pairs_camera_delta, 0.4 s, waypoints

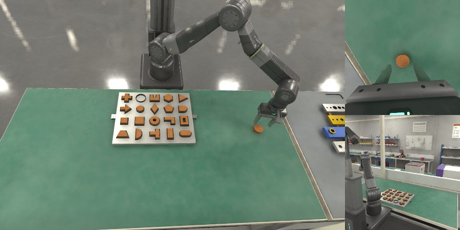R 442 40 995, -7 59 80, -99 -16 3, 61. Base. Camera 853, 7 -59 -80

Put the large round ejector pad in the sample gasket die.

position x=-3 y=+25 z=+32
